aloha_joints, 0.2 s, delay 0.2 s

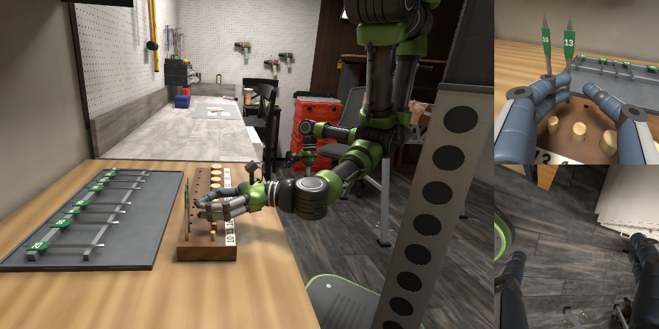R joints 5 -10 100 12 -106 19, 416 -230 691, 37 -5 -93, 84 -41 36, 126, tips 0 -75 146, 12 74 147, -12 74 147. L joints 82 -31 113 87 -66 -3, 290 532 882, 56 82 -12, 82 -57 -2, 15, tips 0 17 146, 12 -15 147, -12 -15 147. Torso joints 594. Base. Camera -89 927 1177, 53 -78 -34, -81 -58 6
[1.425, -0.547, 1.973, 1.524, -1.152, -0.053, 0.12, 0.000, 0.017, 0.146, 0.012, -0.015, 0.147, -0.012, -0.015, 0.147, 0.088, -0.180, 1.753, 0.212, -1.849, 0.332, 1.00, 0.000, -0.075, 0.146, 0.012, 0.074, 0.147, -0.012, 0.074, 0.147, 0.594, 0.000, 0.000, 0.000]

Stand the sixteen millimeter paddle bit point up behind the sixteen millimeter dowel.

[1.151, -0.486, 2.187, 1.029, -1.073, 0.634, 0.11, 0.000, 0.016, 0.146, 0.012, -0.015, 0.146, -0.012, -0.015, 0.147, 0.087, -0.179, 1.753, 0.212, -1.849, 0.333, 1.00, 0.000, -0.075, 0.146, 0.012, 0.074, 0.147, -0.012, 0.074, 0.147, 0.594, 0.000, 0.000, 0.000]
